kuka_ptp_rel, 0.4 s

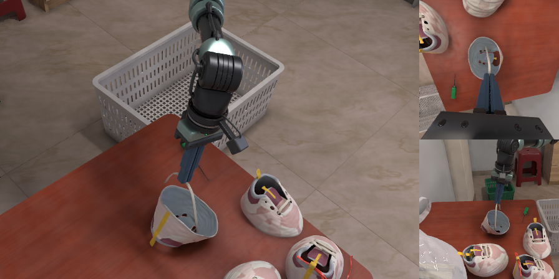R joints -26 31 -67 87 19 -93 149, 224 425 149, 16 11 -98, 80 56 20, 1. Torso joints 589. Camera 265 1005 903, -9 -66 -74, -99 2 10

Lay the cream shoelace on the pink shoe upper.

PTP_REL {A1 -8.64, A2 2.44, A3 1.37, A4 -8.73, A5 -0.24, A6 6.11, A7 4.59}
GRIP(0.0)
